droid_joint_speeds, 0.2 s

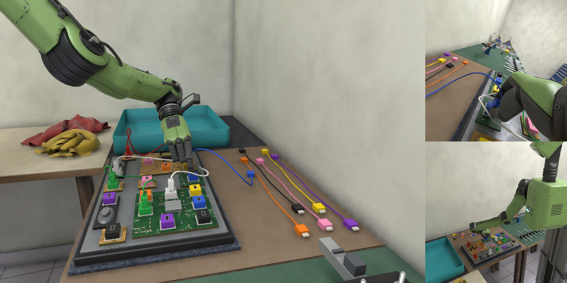R joints 8 32 60 -107 151, 277 -525 67, -9 -25 -97, -95 -27 15, 5, tips 15 34 124, 15 63 126, 7 45 63, -10 43 56. Torso joints 863. Base. Camera -368 -683 359, 94 14 -32, 15 -99 -1

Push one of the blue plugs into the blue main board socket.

[-0.04, 0.01, 0.05, 0.02, -0.05, 1.00, -0.004, -0.005, 0.004, 0.000, 0.000, 0.000, 0.000, 0.000, 0.000, 0.000, 0.000, 0.000, 0.000, 0.000, 0.000, 0.00]
